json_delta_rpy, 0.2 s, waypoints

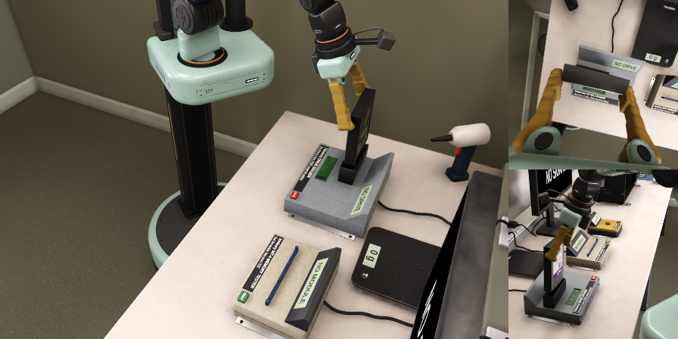R 429 163 192, 22 30 -93, 60 -79 -11, 92. Camera 990 -313 669, -67 32 -66, 44 90 0

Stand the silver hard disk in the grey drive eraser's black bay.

{"arm": {"position": {"x": 1.0, "y": -2.5, "z": -8.2}, "rotation": {"roll": 0.1, "pitch": -0.2, "yaw": 0.0}, "grip": 0.83}}
